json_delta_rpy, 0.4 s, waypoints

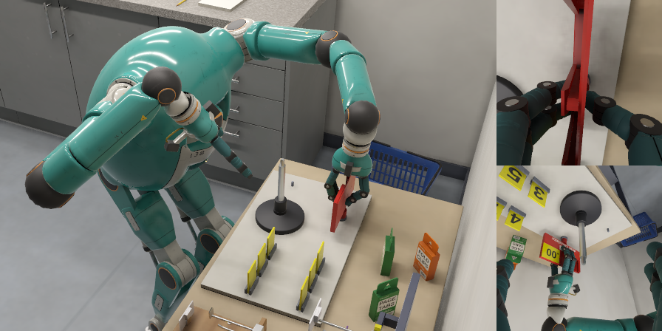R 416 -235 256, 24 52 -82, -91 42 0, 126, tips 0 -76 145, 12 74 147, -12 75 146. L 587 -18 72, -7 -1 -100, 97 25 -7, 5, tips 0 10 145, 12 -11 146, -12 -11 146. Base. Camera 1061 -1018 985, -48 64 -60, 79 61 0

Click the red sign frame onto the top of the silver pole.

{"right": {"position": {"x": 0.0, "y": 0.2, "z": 0.1}, "grip": 0.81, "thumb": {"thumb_x": 0.0, "thumb_y": 15.8, "thumb_z": 0.5}, "index": {"index_x": 0.0, "index_y": -16.4, "index_z": 0.5}, "middle": {"middle_x": 0.0, "middle_y": -17.2, "middle_z": 0.6}}, "left": {"position": {"x": -3.0, "y": -1.6, "z": 23.7}, "rotation": {"roll": 0.0, "pitch": -0.1, "yaw": 0.0}, "grip": 0.00, "thumb": {"thumb_x": 0.0, "thumb_y": -27.0, "thumb_z": -17.3}, "index": {"index_x": 0.0, "index_y": 23.5, "index_z": -11.7}, "middle": {"middle_x": 0.0, "middle_y": 21.6, "middle_z": -11.5}}}
